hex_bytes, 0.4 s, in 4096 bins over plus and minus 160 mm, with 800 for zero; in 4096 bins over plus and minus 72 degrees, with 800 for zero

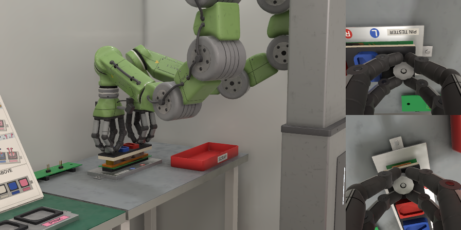R -104 323 1637, 0 100 0, 71 0 -71, 4, tips 19 -10 147, 18 11 147, -18 11 147, -18 -10 147. L -188 324 1502, 0 100 0, -57 0 -82, 1, tips 18 9 146, 18 -8 145, -18 -8 146, -18 8 146. Base. Camera 407, 0 15 99, 100 0 0

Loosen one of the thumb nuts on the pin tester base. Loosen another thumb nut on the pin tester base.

8008008008087FE257F9F8008008008007F480680080080080080C7F88008008007FC809264FFF8008008008008127FF80080C7FF800800800800800800
